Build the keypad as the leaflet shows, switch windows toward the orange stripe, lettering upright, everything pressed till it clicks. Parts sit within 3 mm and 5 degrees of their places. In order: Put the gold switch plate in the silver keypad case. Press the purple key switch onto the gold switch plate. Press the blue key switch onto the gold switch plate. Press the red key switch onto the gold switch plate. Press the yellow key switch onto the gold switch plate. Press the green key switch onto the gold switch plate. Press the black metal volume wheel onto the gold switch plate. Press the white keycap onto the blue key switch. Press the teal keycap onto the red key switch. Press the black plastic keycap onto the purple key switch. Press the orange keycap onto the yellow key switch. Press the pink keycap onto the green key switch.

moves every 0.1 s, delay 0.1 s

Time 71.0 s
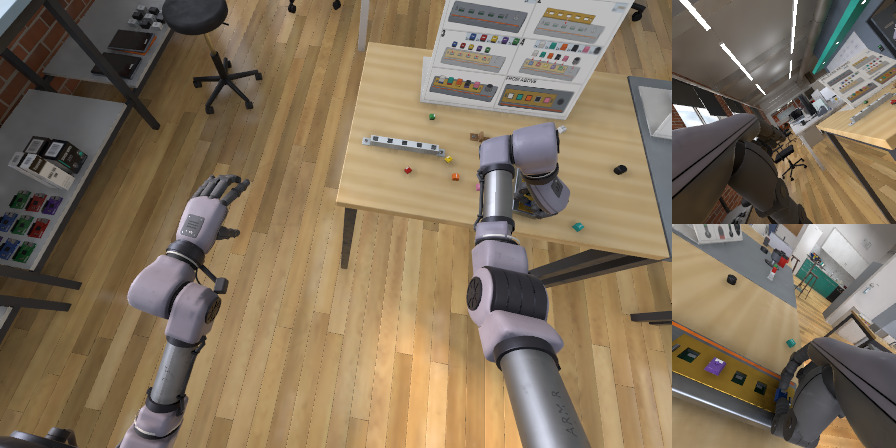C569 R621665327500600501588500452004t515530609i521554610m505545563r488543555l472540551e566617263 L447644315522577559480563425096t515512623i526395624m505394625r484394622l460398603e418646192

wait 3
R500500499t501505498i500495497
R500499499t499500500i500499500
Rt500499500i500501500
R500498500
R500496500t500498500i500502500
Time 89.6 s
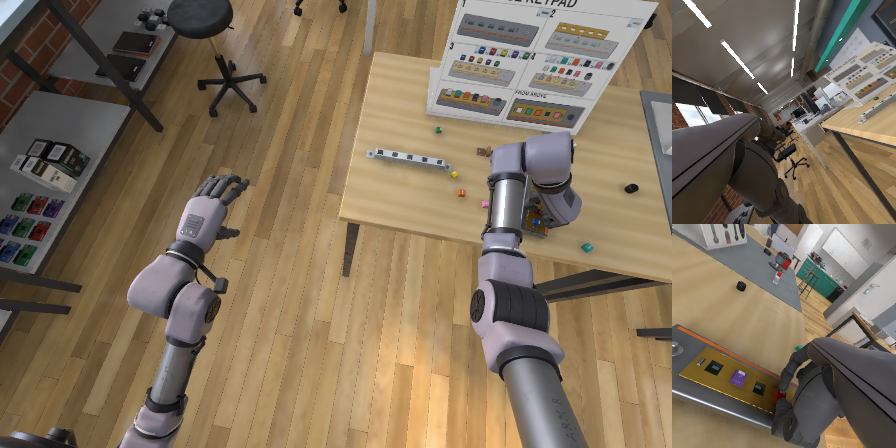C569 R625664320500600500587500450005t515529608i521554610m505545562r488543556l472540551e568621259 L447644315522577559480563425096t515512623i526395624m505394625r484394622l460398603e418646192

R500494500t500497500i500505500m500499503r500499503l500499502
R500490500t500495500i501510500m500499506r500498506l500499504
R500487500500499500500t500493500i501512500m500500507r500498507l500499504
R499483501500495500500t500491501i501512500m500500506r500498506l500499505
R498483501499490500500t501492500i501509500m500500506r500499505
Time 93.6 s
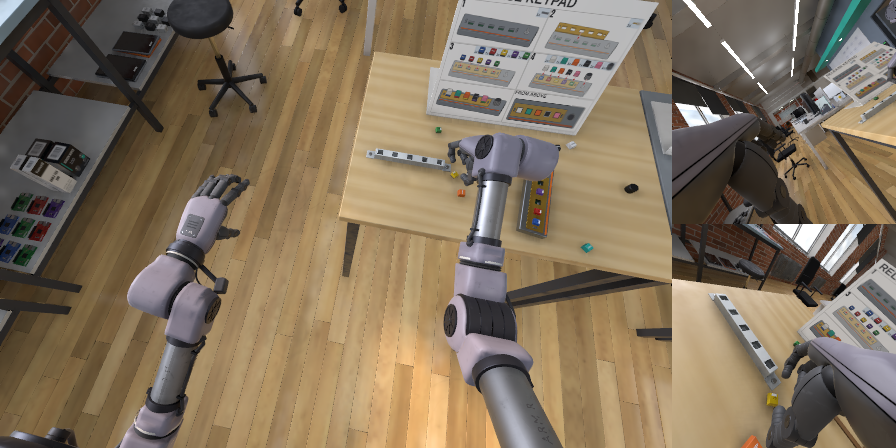C569 R579663351500600500474500596022t516521609i523572610m505544574r489540566l473538559e560628255 L447644315522577559480563425096t515512623i526395624m505394625r484394622l460398603e418646192

hold
R500500500
hold
R501498501500501500500
R505490503500504500500
R512481507500508500500
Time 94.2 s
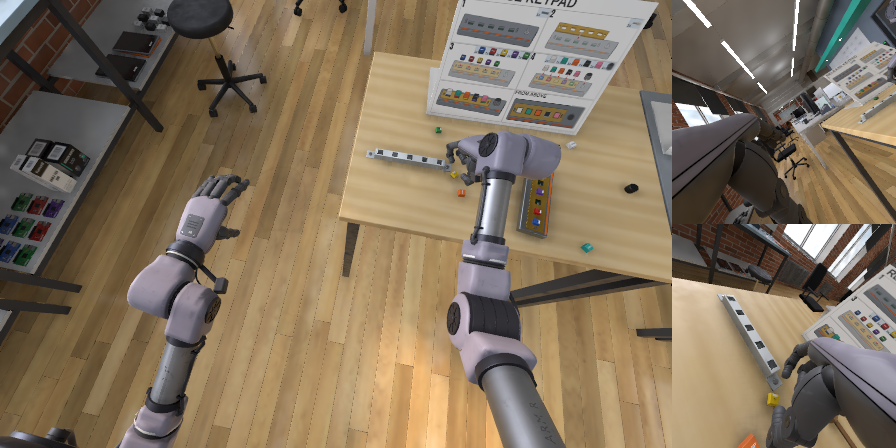C569 R579663352500600500472500596022t516521609i523572610m505544574r489540566l473538559e560627255 L447644315522577559480563425096t515512623i526395624m505394625r484394622l460398603e418646192

R521479513500512500500
R528483517500515500500
R533491519500516500500
R535498520500516499500
R534506520501517499500
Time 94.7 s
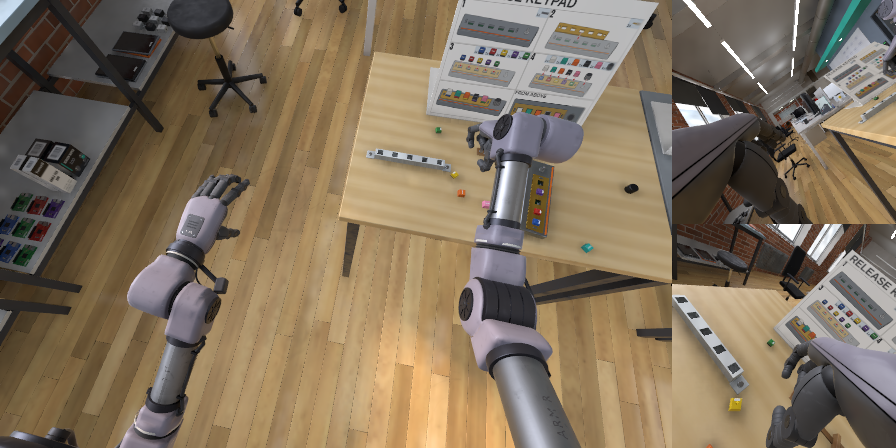C569 R592655359499600500495500600022t516521609i523572610m505544574r489540566l473538559e566617263 L447644315522577559480563425096t515512623i526395624m505394625r484394622l460398603e418646192

R530511519501516499500
R525514514501514500500
R517512510500511500500
R509509505500507499500
hold
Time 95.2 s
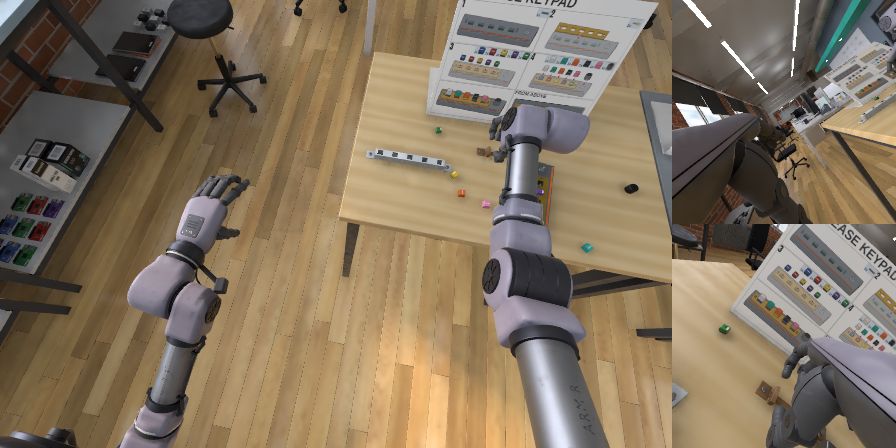C569 R605661367499600500519501598022t516521609i523572610m505544574r489540566l473538559e569605270 L447644315522577559480563425096t515512623i526395624m505394625r484394622l460398603e418646192

hold
hold
R492490496500495500500
R481481489500489500500
R469484481500484500500
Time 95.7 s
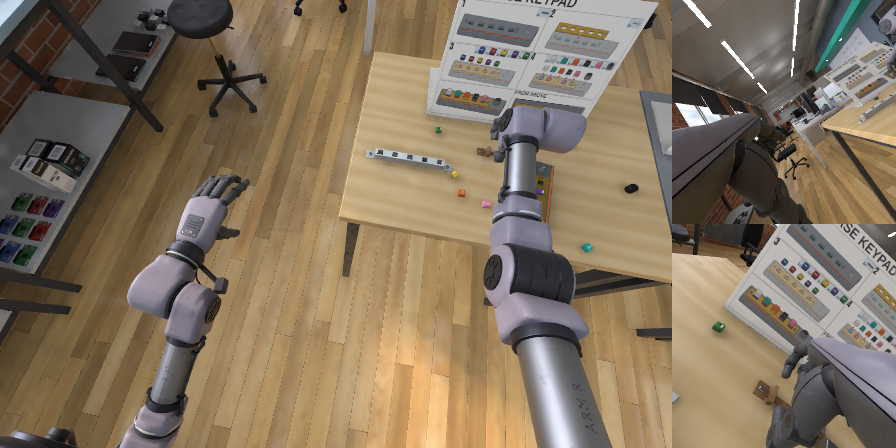C569 R603658366500600500516500599022t516521609i523572610m505544574r489540566l473538559e568611267 L447644315522577559480563425096t515512623i526395624m505394625r484394622l460398603e418646192

R461495476500481500500
R458509475500480501500
R459517476499481501500
R467520480499483501500
R477518486499486500500
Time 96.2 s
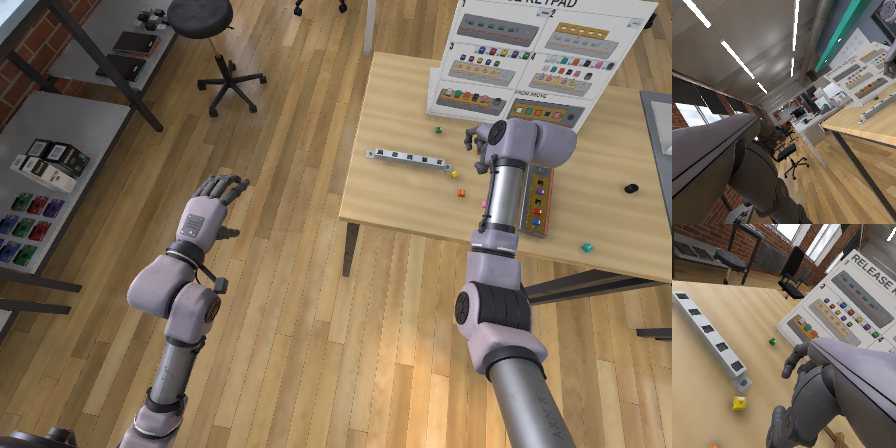C569 R584660354500600500484500599022t516521609i523572610m505544574r489540566l473538559e561626256 L447644315522577559480563425096t515512623i526395624m505394625r484394622l460398603e418646192

R488512493500491500500
hold
hold
hold
R509489505499505501500
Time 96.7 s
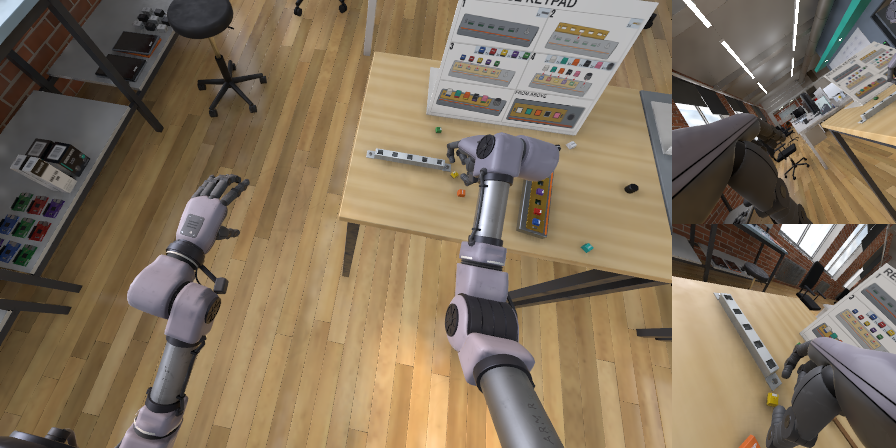C569 R579664352500600501474500597022t516521609i523572610m505544574r489540566l473538559e560628254 L447644315522577559480563425096t515512623i526395624m505394625r484394622l460398603e418646192

R519480511499511501500
R531478519500515500500
R538485523500518500500
R542495525500520499500
R541504525500520499500
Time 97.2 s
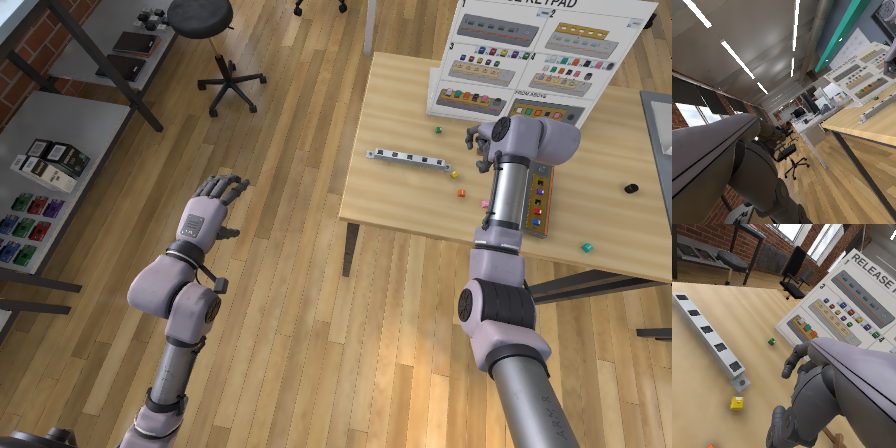C569 R592656359499600500497500600022t516521609i523572610m505544574r489540566l473538559e566617263 L447644315522577559480563425096t515512623i526395624m505394625r484394622l460398603e418646192

R533513520501517499500
R524515514501514499500
R512512506
hold
R500501501501501499500
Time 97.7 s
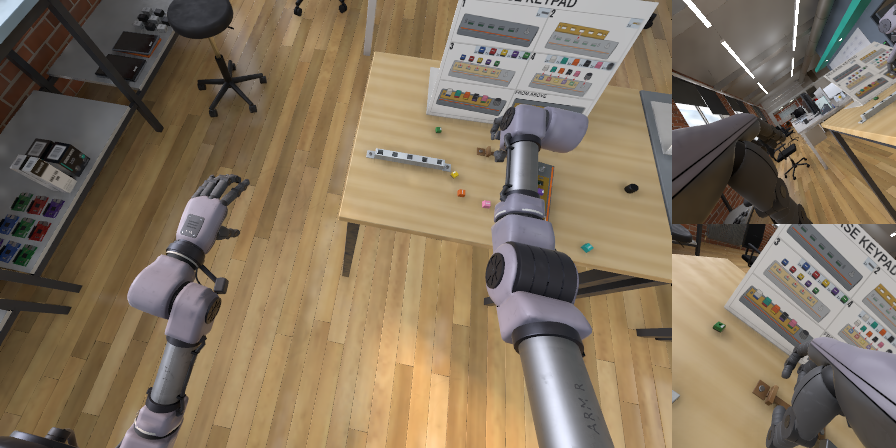C569 R605661367500600500519500598022t516521609i523572610m505544574r489540566l473538559e569605270 L447644315522577559480563425096t515512623i526395624m505394625r484394622l460398603e418646192

hold
R499501500500500500500
hold
hold
R492489495500495500500
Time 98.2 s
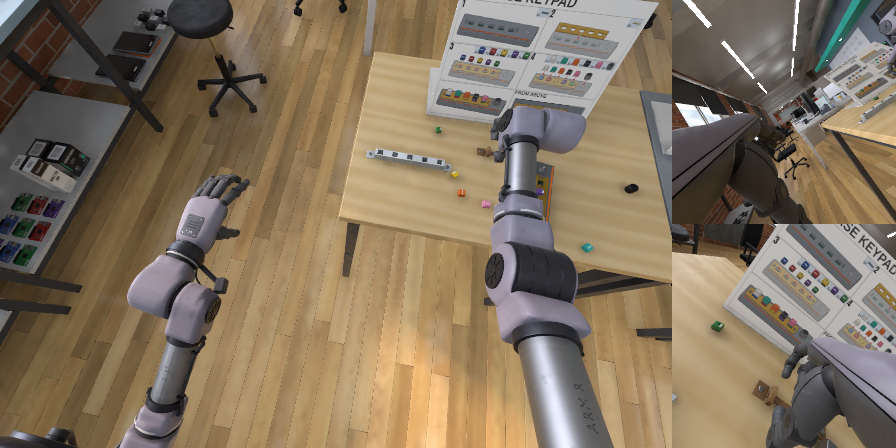C569 R605661367500600500520500598022t516521609i523572610m505544574r489540566l473538559e569605270 L447644315522577559480563425096t515512623i526395624m505394625r484394622l460398603e418646192

R482480489500490500500
R469484481500485500500
R460495476500482500500
R457508475499480501500
R459517476499480501500
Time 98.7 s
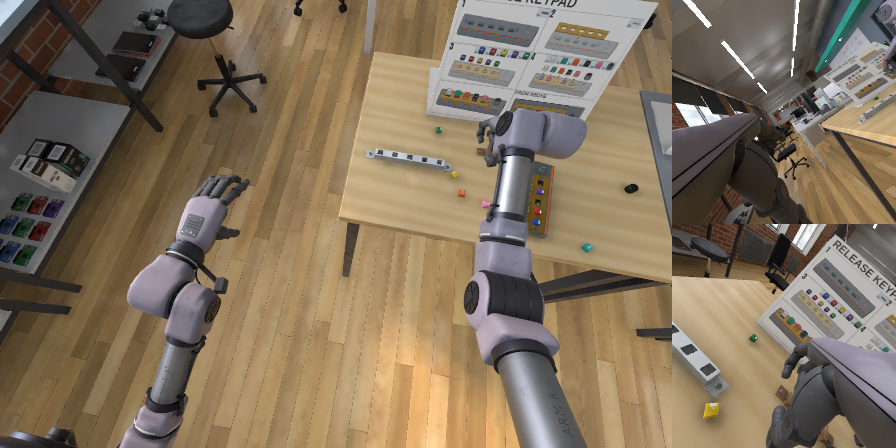C569 R590657358501600501494499600022t516521609i523572610m505544574r489540566l473538559e563622260 L447644315522577559480563425096t515512623i526395624m505394625r484394622l460398603e418646192

R467520481499483501500
R476519486500486501500
R487511493500492501500
hold
R500500500500499500500
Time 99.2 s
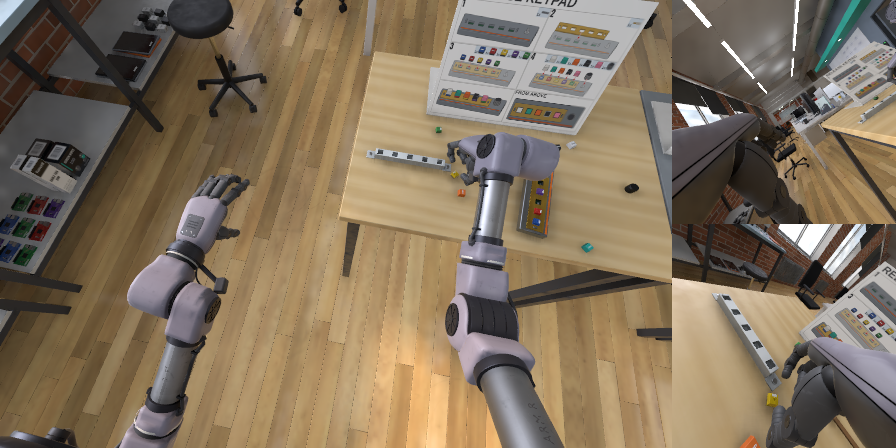C569 R579664352500600500475500597022t516521609i523572610m505544574r489540566l473538559e560628255 L447644315522577559480563425096t515512623i526395624m505394625r484394622l460398603e418646192

hold
hold
R500504500t500501500i500498500
R500508500t500504500i500495500
R500511499i500495500
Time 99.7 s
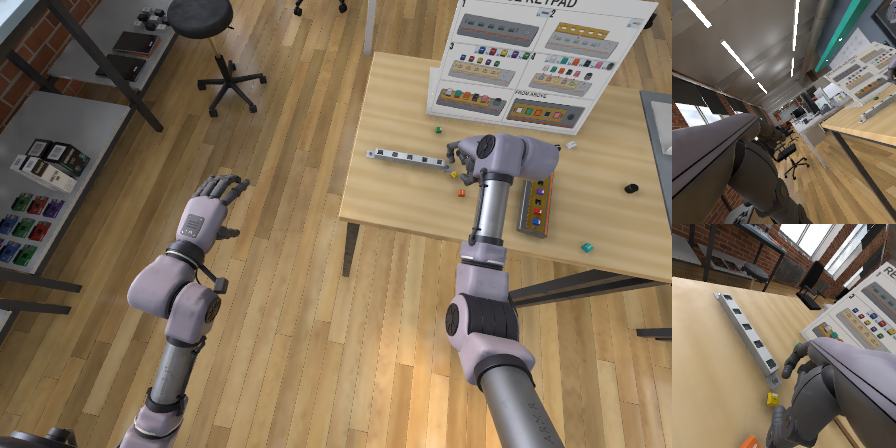C569 R579665352500600500474500597020t516522609i523570610m505544574r489540566l473538559e560628254 L447644315522577559480563425096t515512623i526395624m505394625r484394622l460398603e418646192

R500510499t500504500i500495500
R500508500i500495500
R500505501i500495500
Rt500502500i500495500
Rt500503500i500495500
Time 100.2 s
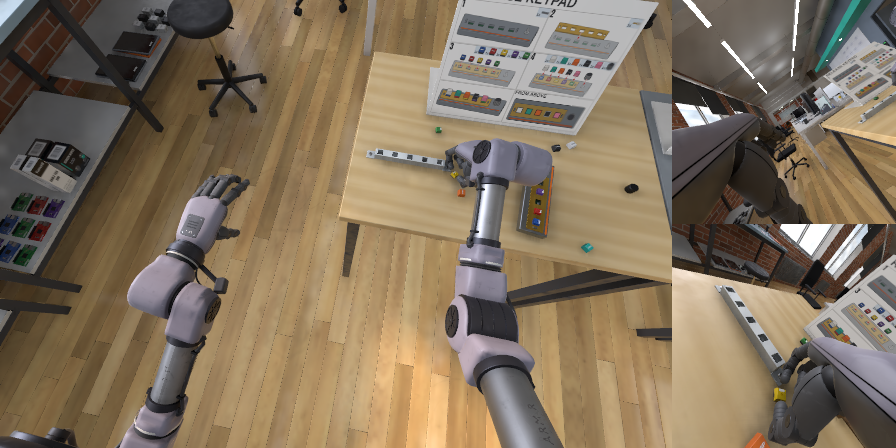C569 R579669352500600500474500597012t516526609i522562610m505544574r489540566l473538559e560629254 L447644315522577559480563425096t515512623i526395624m505394625r484394622l460398603e418646192

Rt500504500i500495500
Rt500504500i500495500
Rt500504500i500494500
Rt500504500i500494500
Rt500501499i500497499
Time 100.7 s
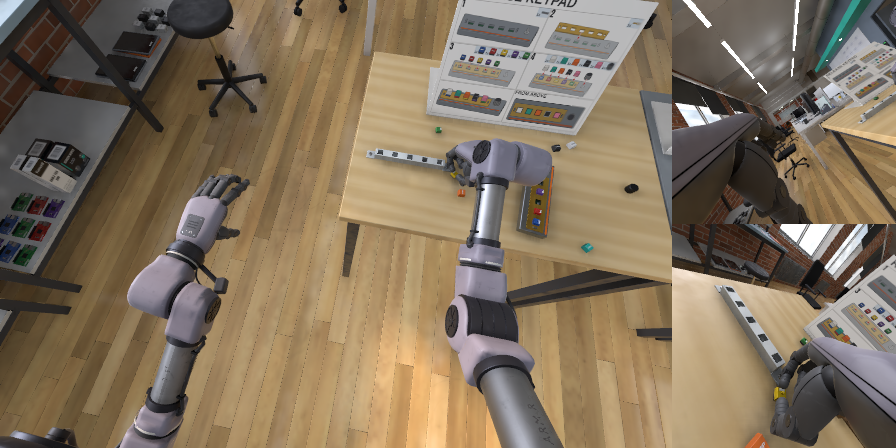C569 R579668352500600501474499597004t516531609i522555611m505544574r489540566l473538559e560629254 L447644315522577559480563425096t515512623i526395624m505394625r484394622l460398603e418646192

Rt500503498i500497497
R500501499t501506496i500494495m500500497r500500497l500500498
Rt501509496i500493495
Rm500500497r500500497l500500497
R500498500t500510496i499491495m500500497r500500497
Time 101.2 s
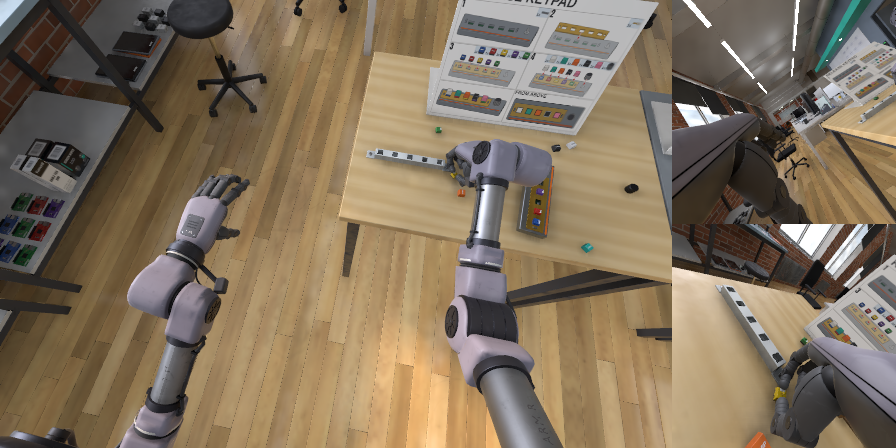C569 R579669351500600500474500597004t516530609i522555610m505544571r489540563l473538557e560629254 L447644315522577559480563425096t515512623i526395624m505394625r484394622l460398603e418646192

R500496500m500500497l500500498
R500493500m500500497r500500497l500500498
R500489500500501500500
R501482500500506500500t501510496m500500497r500501497l500501498
R503477499499511500500
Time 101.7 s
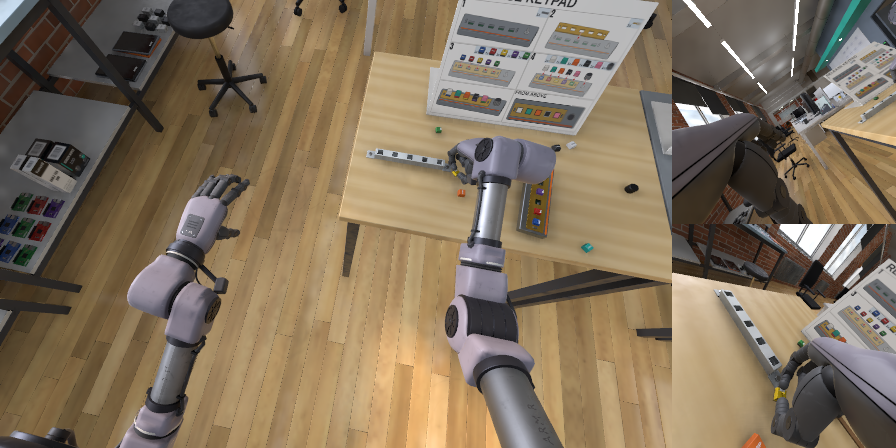C569 R579664351500600500477500597004t515530609i522555610m505544567r489540559l473538554e559629254 L447644315522577559480563425096t515512623i526395624m505394625r484394622l460398603e418646192

R505476498499515500500m500500497r500501498l500501498
R507478497500518500500
R508487496500520500500m500501498r500501498l500501498
R509496495500520500500
R511500494500521500500
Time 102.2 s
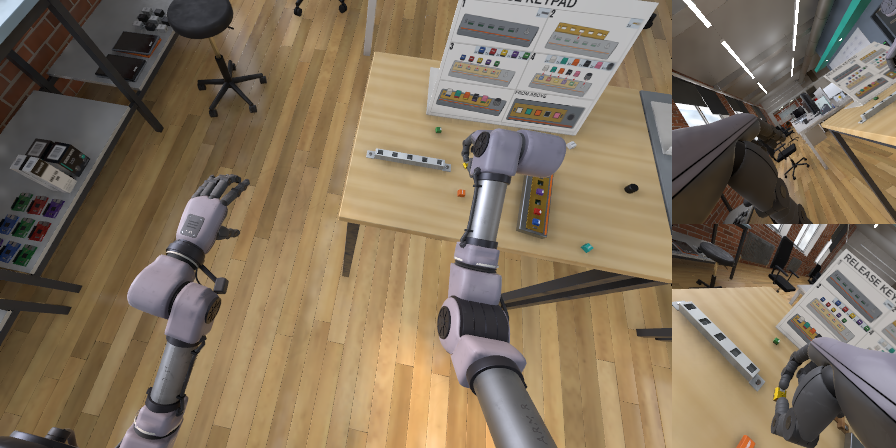C569 R583655350500600500509500600004t516531609i522555610m505545563r488542556l472539551e556630253 L447644315522577559480563425096t515512623i526395624m505394625r484394622l460398603e418646192

R513500493500520500500
R515500493499520499500
R515500492499520499500
R516500492500520500500
R517501491500520500500
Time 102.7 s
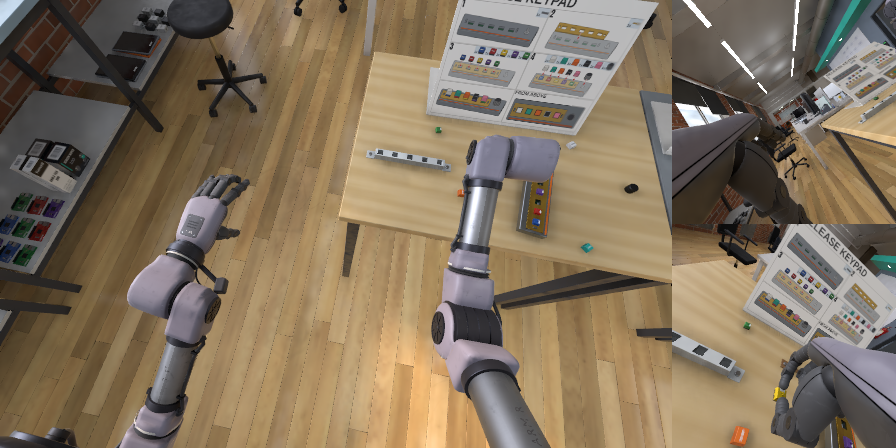C569 R590655346499600500544500590004t516531609i522555610m505545563r488542556l472540551e554632251 L447644315522577559480563425096t515512623i526395624m505394625r484394622l460398603e418646192

R518500491500520499500
R519500491500521499500
R519500491500521500500
R519500490499520500500
R520499490499520500500
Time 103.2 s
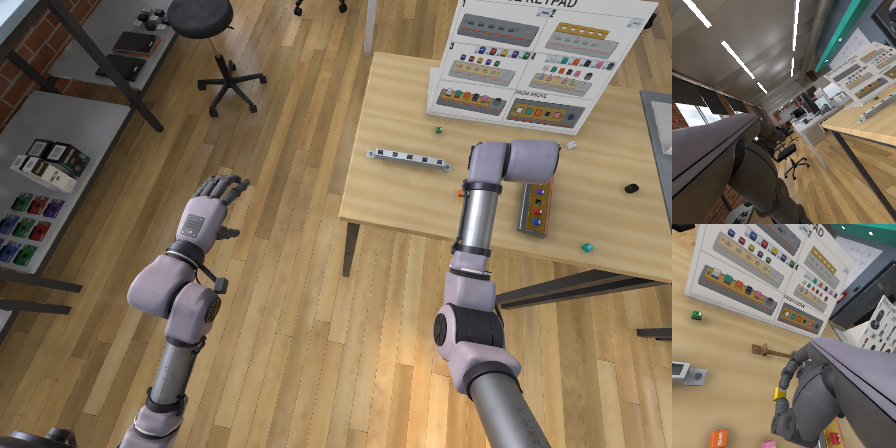C569 R600655341499600500573500569004t516531609i522555610m505545563r488542556l472540551e556632251 L447644315522577559480563425096t515512623i526395624m505394625r484394622l460398603e418646192

R520500490500520499500
R520500490500520499500
R519501490500520500500
R520500490500521500500
R520500490499520500500
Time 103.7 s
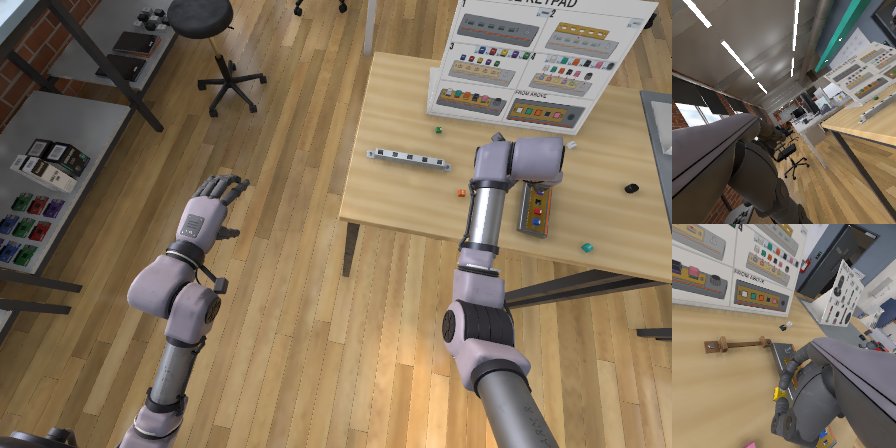C569 R610656336499600501592500538004t516531609i522555610m505545563r488542556l472540551e560630252 L447644315522577559480563425096t515512623i526395624m505394625r484394622l460398603e418646192

R518499491499520500500
R517500491500520500500
R517500491500520499500
R516500492499520499500
R515501493499521500500
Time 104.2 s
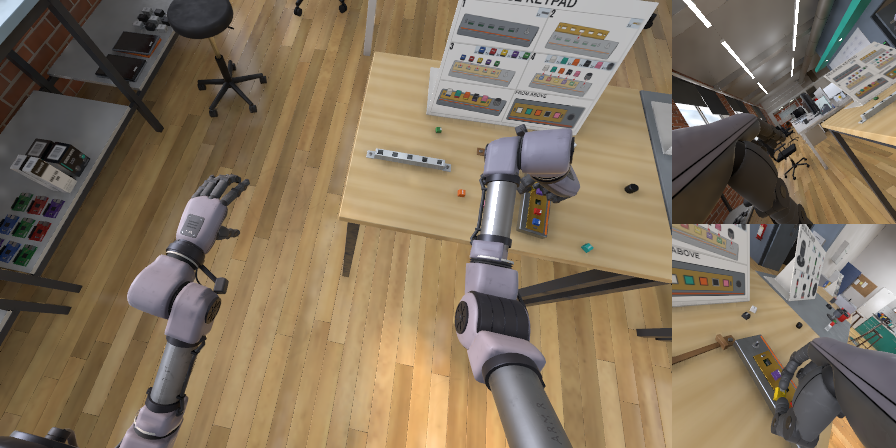C569 R619656331500600500600500503004t516531609i522555610m505545563r488542556l472540551e564625256 L447644315522577559480563425096t515512623i526395624m505394625r484394622l460398603e418646192

R514502494500520500500
R513505493500520500500
R511507494500520500500
R508507495500520500500
R507506497500520500500
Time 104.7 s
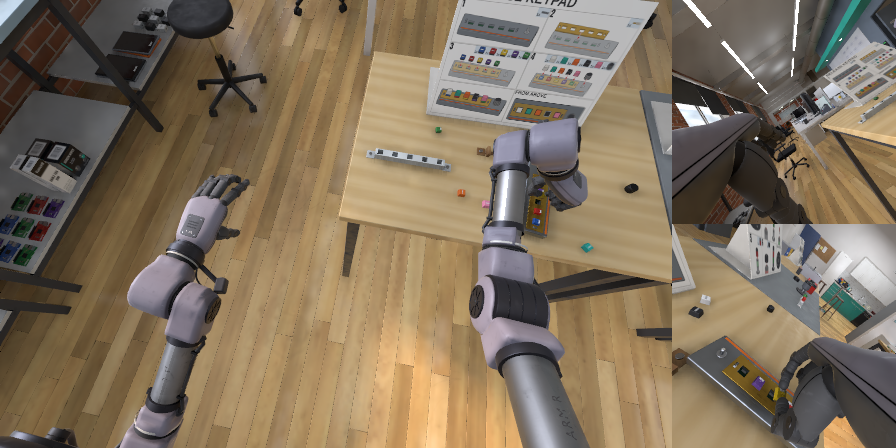C569 R625658328500600500595500468004t516531609i522555610m505545563r488542556l472540551e568618262 L447644315522577559480563425096t515512623i526395624m505394625r484394622l460398603e418646192

R505505497499517500500
R504503498499514500500
R502502499500508500500
hold
R500500499
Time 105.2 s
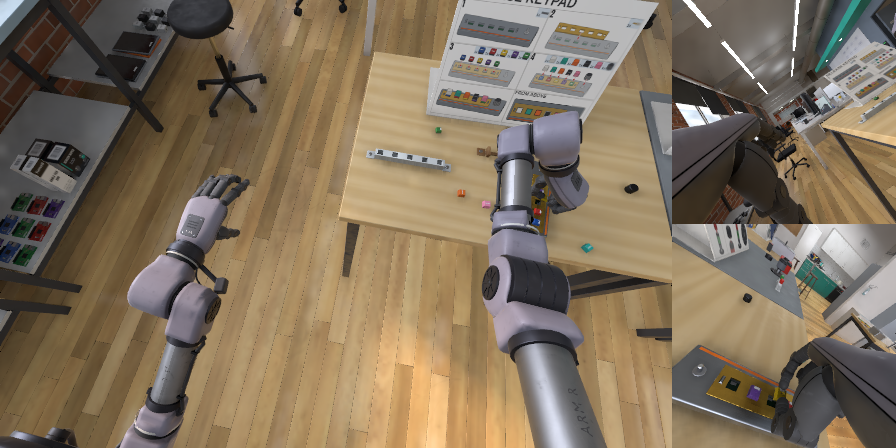C569 R627660327500600500586500449004t516531609i522555610m505545563r488542556l472540551e570611266 L447644315522577559480563425096t515512623i526395624m505394625r484394622l460398603e418646192

hold
hold
R500504500500501500500
R499508500500503500500
R499509500
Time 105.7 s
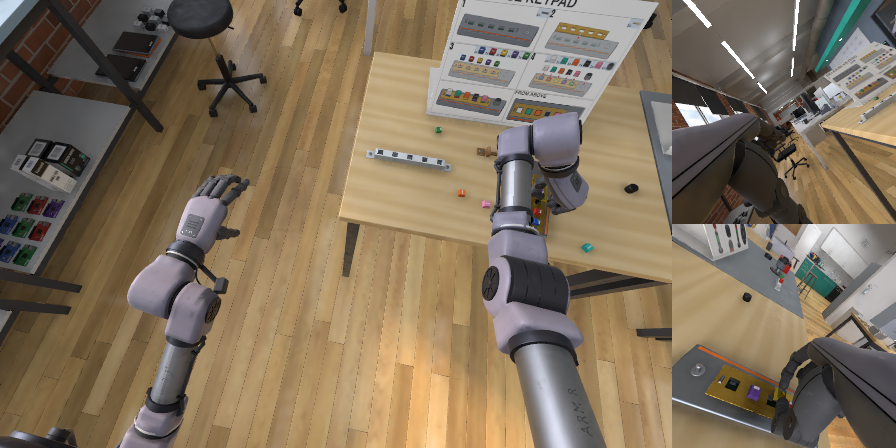C569 R627661327500600500585500448004t516531609i522555610m505545563r488542556l472540551e570610266 L447644315522577559480563425096t515512623i526395624m505394625r484394622l460398603e418646192

R499507501
R500505500
R500504500
R500503500
R500502500
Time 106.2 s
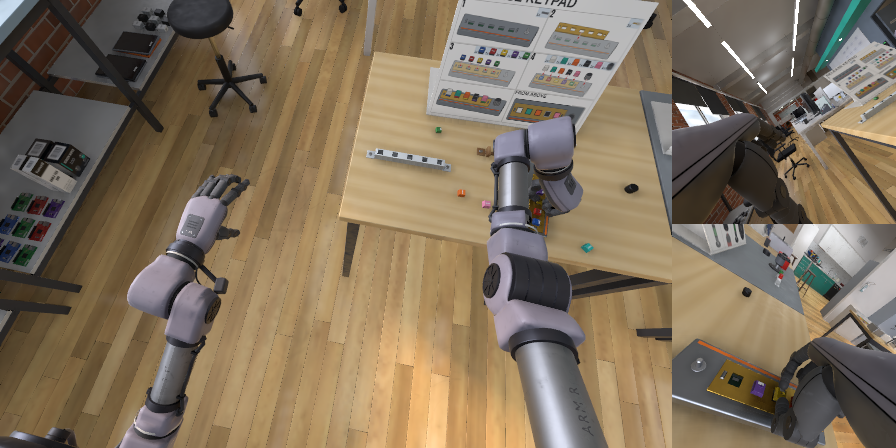C569 R627664327500600500585500447004t516531609i522555610m505545563r488542556l472540551e570610267 L447644315522577559480563425096t515512623i526395624m505394625r484394622l460398603e418646192

hold
hold
hold
R500503500
R500505500
R500505499
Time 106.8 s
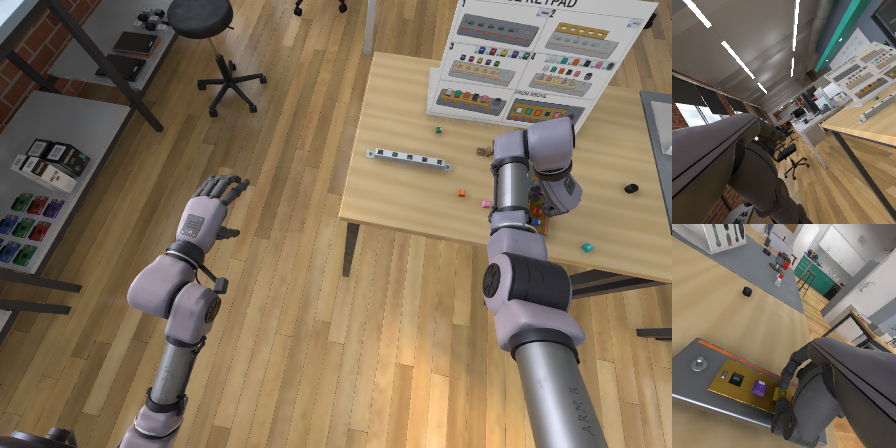C569 R627665327500600500585500447004t515531609i522555610m505545563r488542556l472540551e570609267 L447644315522577559480563425096t515512623i526395624m505394625r484394622l460398603e418646192

R499507498
R499508498
R498510497
hold
hold
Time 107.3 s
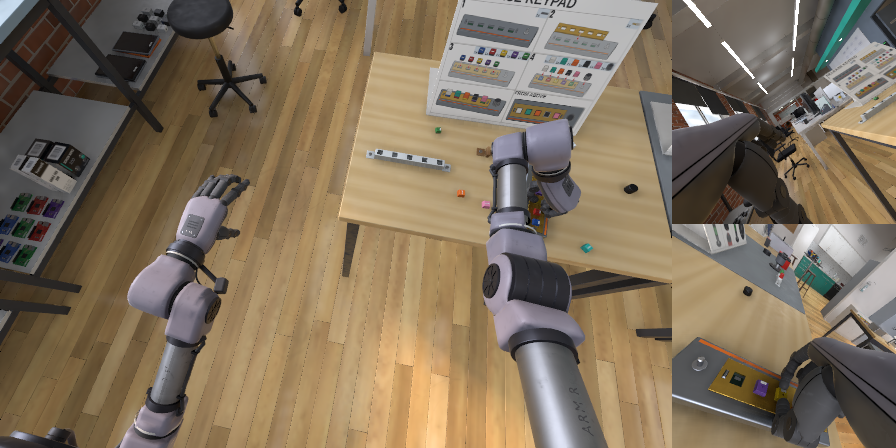C569 R627665327500600501585500447005t515530608i522554608m505545563r488542556l472540551e569610266 L447644315522577559480563425096t515512623i526395624m505394625r484394622l460398603e418646192

R498506498
R499503499
R499501499
R499499500
hold
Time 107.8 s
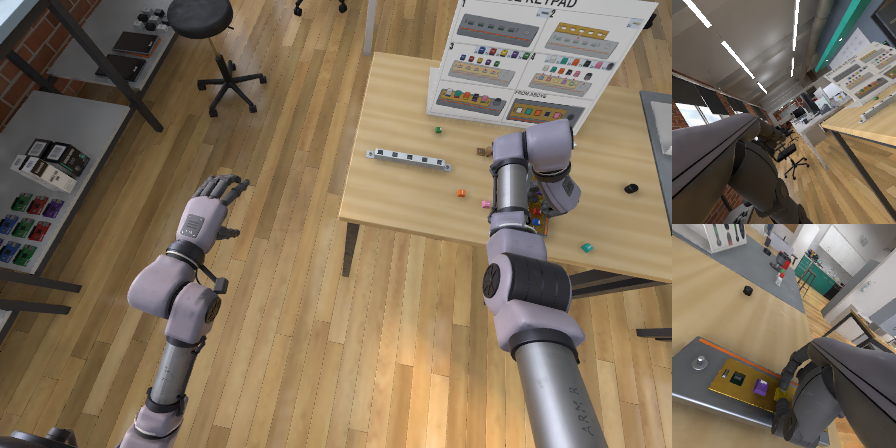C569 R627665327500600500585500447004t515530609i522554609m505545563r488542556l472540551e570610267 L447644315522577559480563425096t515512623i526395624m505394625r484394622l460398603e418646192

hold
R500499500t502508497i500494497r500501500
Rt501503499i500498499
R500498500t500499500i500501500r500499500
R500497500r500499500
R500495500t500498500i500501500
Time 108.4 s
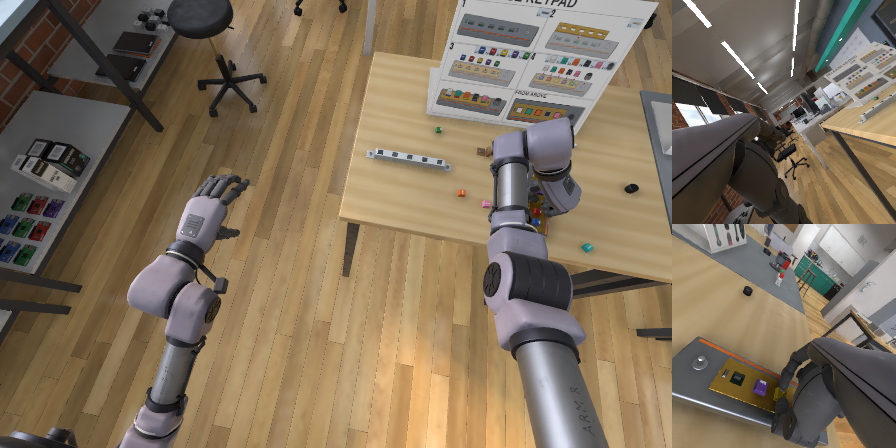C569 R627664327500600500585500447005t515530609i522555610m505545563r488542556l472540551e570609267 L447644315522577559480563425096t515512623i526395624m505394625r484394622l460398603e418646192

R500493500t500498500i500503500m500500501r500500501l500500501
R500490500t500496500i501508500m500499505r500499505l500499504
R500487499t500493501i501511500m500498507r500499506l501498505
R500483499t500492500i501512500m500499508r500500506l500498505
R500482500t500492499i501510500m500500506r500499505l500499504
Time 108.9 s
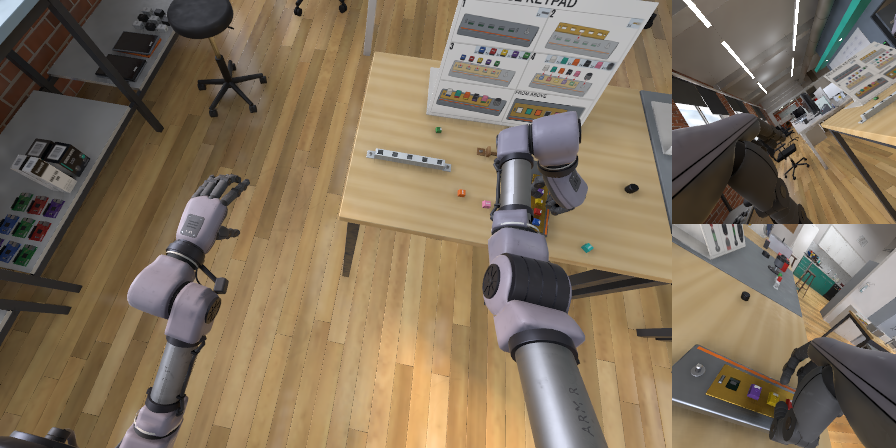C569 R627659327500600500585500447017t515523609i523566610m505543570r489541561l473538556e570610266 L447644315522577559480563425096t515512623i526395624m505394625r484394622l460398603e418646192

R501488501t500496499r500499504l500500503
Rt500499500m500500502r500499503
R500500499l500500501
hold
hold
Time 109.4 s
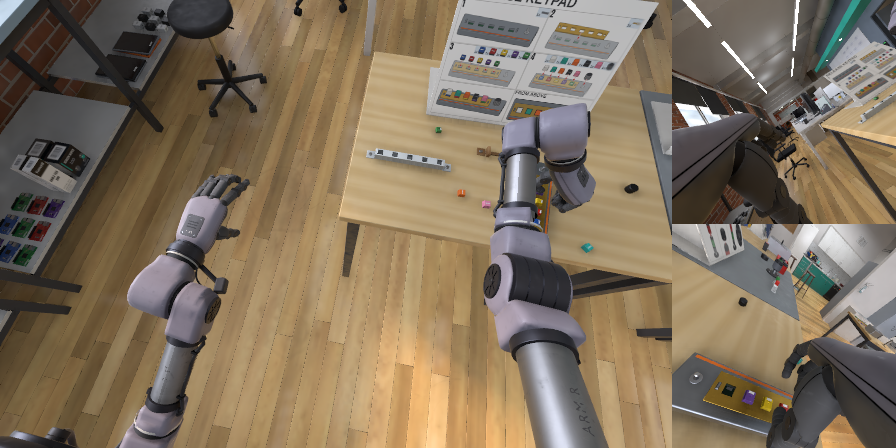C569 R627655327500600500585500447023t515520609i523572610m505543574r489540566l473538559e570610267 L447644315522577559480563425096t515512623i526395624m505394625r484394622l460398603e418646192

B501501501
B507505510
B518514526
B531525543
B541533555
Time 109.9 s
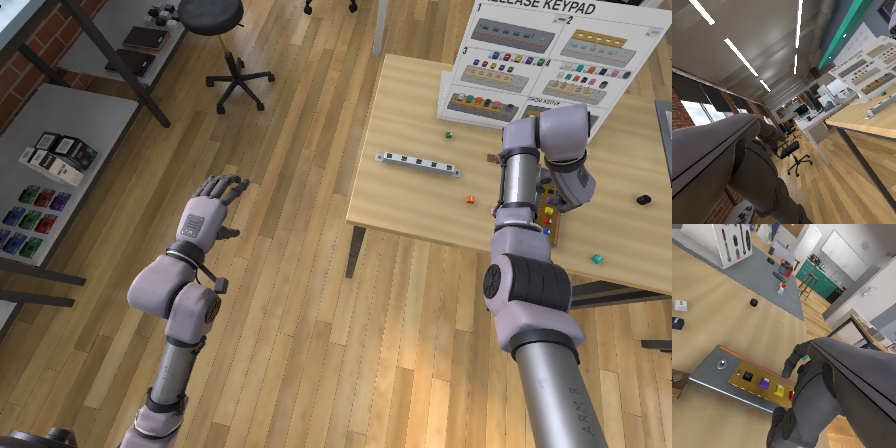C569 R627655327500600500585500447023t515520609i523573610m505543574r489540566l473537559e570610267 L447644314522577559480563425096t515512623i526395624m505394625r484394622l460398603e418646193

B545536561
B543535560
B537530552
B526521537
B512510518
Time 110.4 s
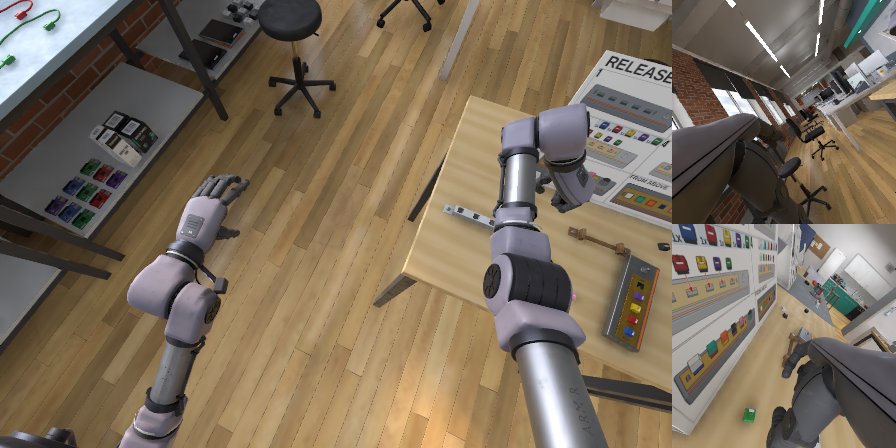C568 R626656328500600500585500447023t515520609i523573610m505543574r489540566l473537559e570610266 L446643315522577560480563425096t515512623i526395624m505394625r484394622l460398603e418646192

hold
hold
R501500499
hold
hold
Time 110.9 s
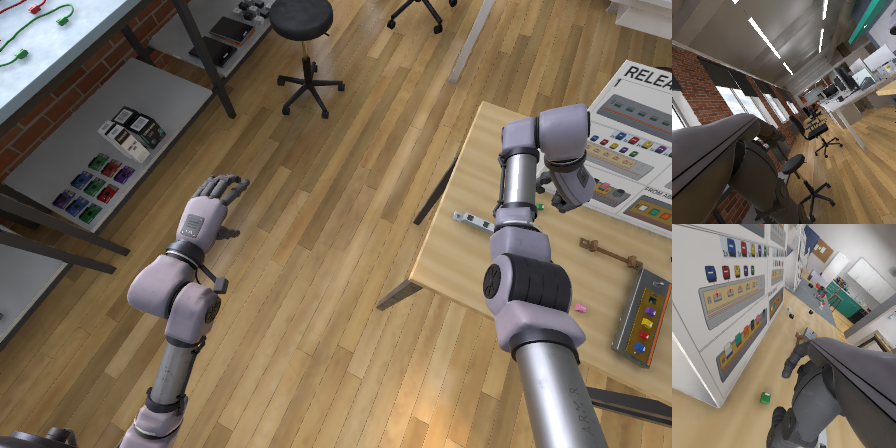C569 R627655327500600500585500447023t515520609i523573610m505543574r489540566l473537559e570610267 L447644315522577559480563425096t515512623i526395624m505394625r484394622l460398603e418646192

hold
hold
hold
R503508499500496500500
R506516497500492500500
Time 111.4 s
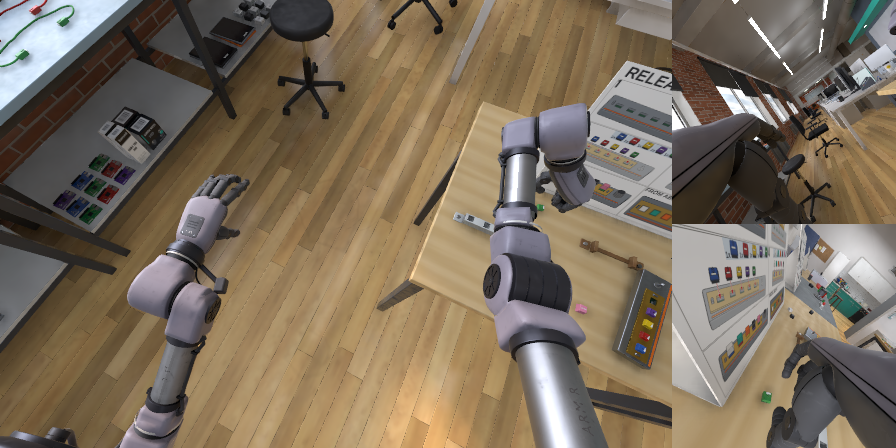C569 R627656327500600500586500449023t515520609i523573610m505543574r489540566l473537559e570611266 L447644315522577559480563425096t515512623i526395624m505394625r484394622l460398603e418646192

R507521495500491500500
R506519496500491500500
R503512498
hold
hold
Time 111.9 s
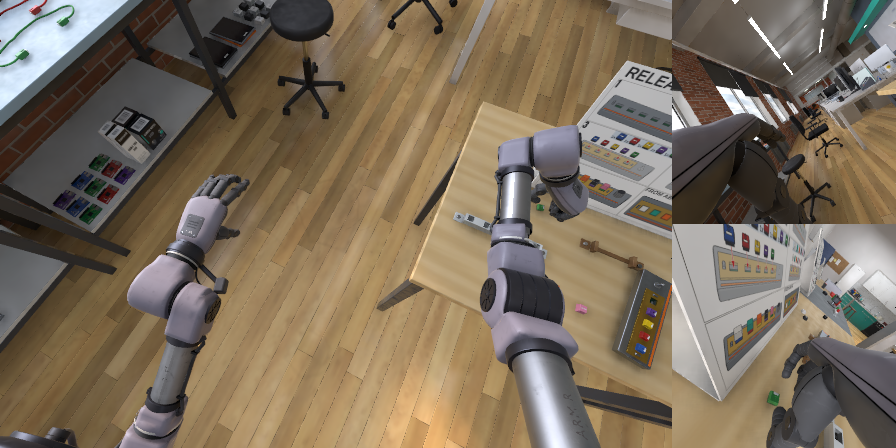C569 R629664325500600500591500459023t515520609i523573610m505543574r489540566l473537559e571616262 L447644315522577559480563425096t515512623i526395624m505394625r484394622l460398603e418646192

R501503500t501502500i500498500
R501508500t500506500i499495500
R501511499
R500510500i500495500
R500508500i499495500
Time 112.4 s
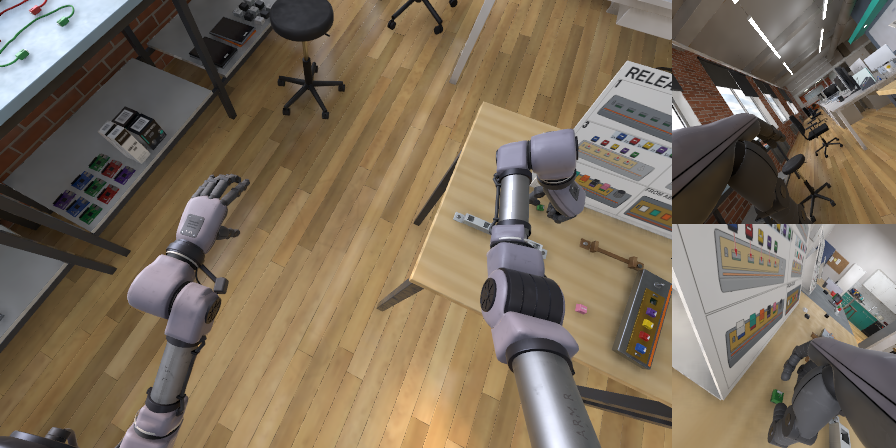C569 R630667325500600500591500459015t515525609i523567610m505543574r489540566l473537559e571616262 L447644315522577559480563425096t515512623i526395624m505394625r484394622l460398603e418646192

R500505500i499495500
Rt500501500i499495500
Rt500503500i499495500
Rt500504500i499495500
Rt500504500i499495500
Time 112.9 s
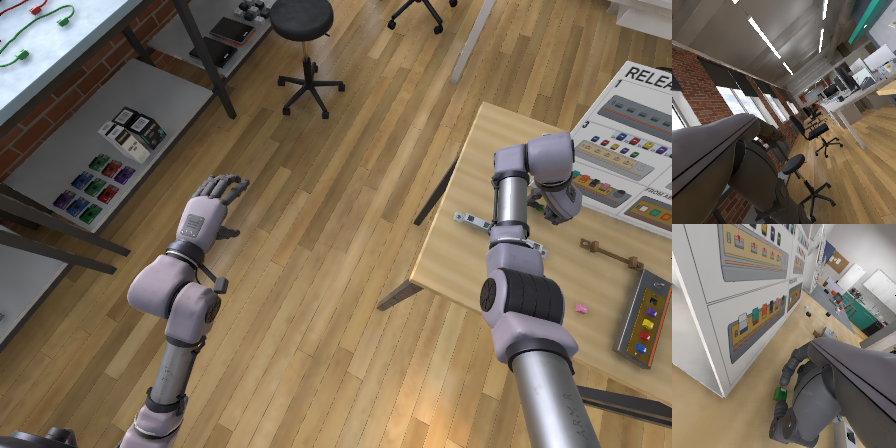C569 R630669325500600500591500459008t515528609i522559610m505543574r489540566l473537559e571616262 L447644315522577559480563425096t515512623i526395624m505394625r484394622l460398603e418646192

Rt500504500i499495500
Rt500504500i499495500
Rt500504500i499495500
Rt501501498i500498498
R500501500500499500500t501505497i500495496m500500498r500500498l500500499
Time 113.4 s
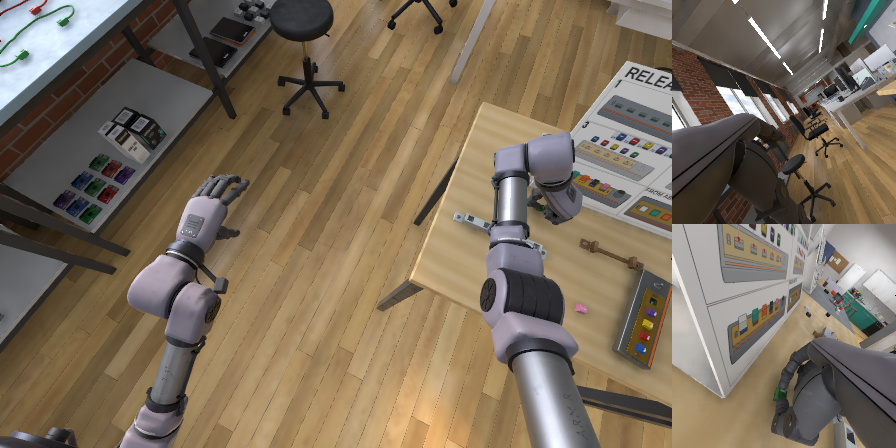C569 R630668325500600500591500459003t515531610i522555611m505543574r489540566l473537559e571616262 L447644315522577559480563425096t515512623i526395624m505394625r484394622l460398603e418646192

Rt501508495i499493494m500500497r500500497l500500497
Rm500500497
Rt501510496i499491495m500500497r500500497
R500498500m500500497r500500497l500500498
R500496500m500500497l500500498
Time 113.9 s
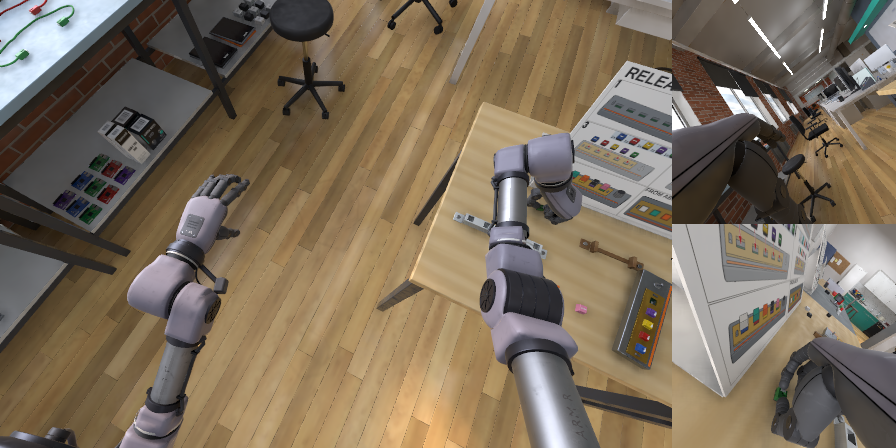C569 R630668325500600500591500460003t515531609i522555610m505543569r489540561l473537556e571616262 L447644315522577559480563425096t515512623i526395624m505394625r484394622l460398603e418646192

R500493500m500500497r500500497l500500498
R501489500m500500497l500501498
R505483497500501500500m500500497r500501497l500501498
R510477494500502500500
R513475491m500501498r500501498l500501498
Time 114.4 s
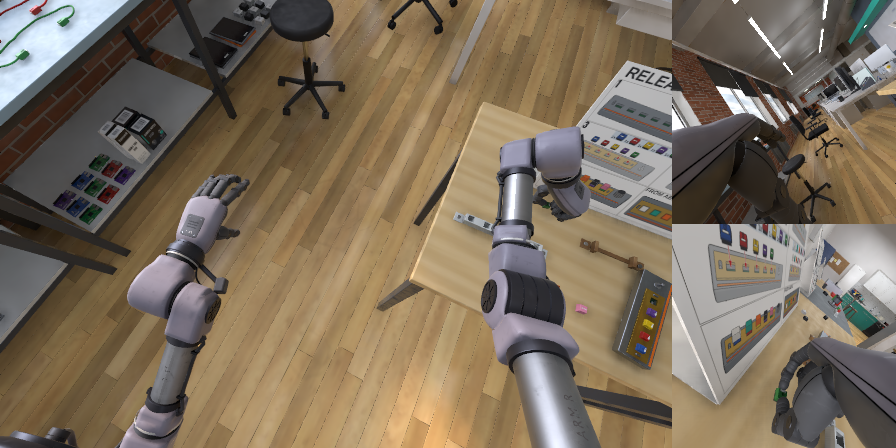C569 R632661324500600500591500458003t515531609i522555610m505543565r488541557l473538553e572617261 L447644315522577559480563425096t515512623i526395624m505394625r484394622l460398603e418646192

R512479492500501500500
R507487495500501500500
R503495498m500501499r500502499l500501499
hold
hold
